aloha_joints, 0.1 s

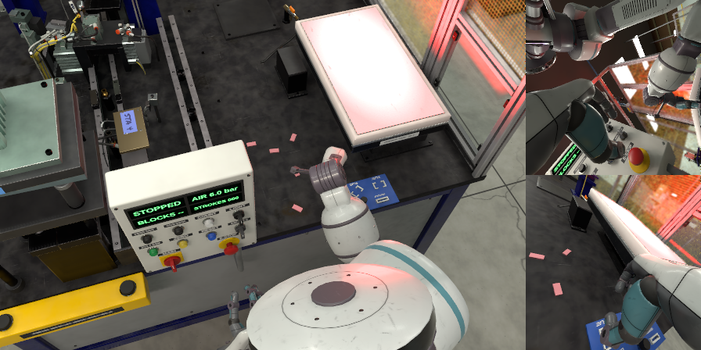R joints 12 12 22 129 -20 -99 40, 473 -526 90, 6 -11 -99, 39 -91 12, 28, tips 24 23 135, 25 90 135, 8 54 93. L joints -12 29 -27 128 -24 42 -7, 335 -38 182, 79 -60 14, 48 44 -76, 50, tips 21 -23 153, 30 -93 154, 6 -93 154. Torso joints 539. Base. Camera -23 203 1413, 41 -36 -84, -68 -74 -1
[-0.216, 0.498, -0.474, 2.229, -0.424, 0.741, -0.117, 0.42, 0.021, -0.023, 0.153, 0.030, -0.093, 0.154, 0.006, -0.093, 0.154, 0.202, 0.209, 0.377, 2.250, -0.340, -1.732, 0.692, 0.23, 0.024, 0.023, 0.135, 0.025, 0.090, 0.135, 0.008, 0.054, 0.093, 0.539, 0.000, 0.000, 0.000]

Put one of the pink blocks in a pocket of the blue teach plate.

[-0.214, 0.500, -0.474, 2.230, -0.424, 0.741, -0.116, 0.42, 0.021, -0.022, 0.153, 0.030, -0.093, 0.155, 0.006, -0.093, 0.154, 0.344, 0.150, 0.314, 2.116, -0.556, -1.859, 0.839, 0.15, 0.024, 0.032, 0.133, 0.026, 0.085, 0.135, 0.008, 0.054, 0.093, 0.539, 0.000, 0.000, 0.000]
